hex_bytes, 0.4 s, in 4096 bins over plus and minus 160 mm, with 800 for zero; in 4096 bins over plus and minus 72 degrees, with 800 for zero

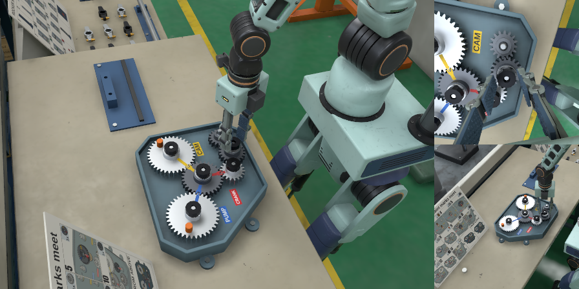R 90 726 652, 0 100 1, 71 0 70, 40. Base. Camera 828, 5 75 65, 100 -7 0

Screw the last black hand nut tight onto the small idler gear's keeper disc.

800800800800800800DE2800800800
